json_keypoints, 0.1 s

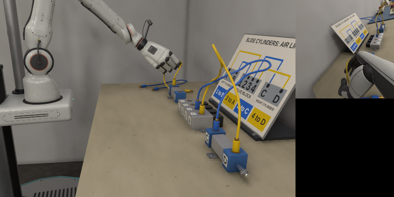R 710 19 125, 75 31 -59, 27 -95 -17, 9, tips 24 45 155, 25 89 157, 9 62 105, -14 57 94, -31 56 85. Base. Camera 244 -1207 332, 24 93 -28, 97 -25 0
{"arm": {"points": [620.3, -18.5, 194.9, 706.2, 32.8, 127.1, 713.9, 5.4, 122.3], "thumb": [24.1, 45.0, 154.6], "index": [24.6, 88.7, 157.4], "middle": [8.7, 61.6, 105.0], "ring": [-14.1, 57.4, 93.6], "little": [-30.5, 55.7, 85.0]}, "base": [0.0, 0.0, 0.000]}

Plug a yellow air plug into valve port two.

{"arm": {"points": [643.3, -9.8, 192.5, 730.5, 27.2, 117.5, 734.5, -0.6, 113.8], "thumb": [24.0, 45.1, 154.5], "index": [24.8, 87.6, 157.4], "middle": [8.4, 61.7, 104.5], "ring": [-14.1, 57.4, 93.7], "little": [-30.2, 55.7, 85.1]}, "base": [0.1, 0.1, 0.000]}
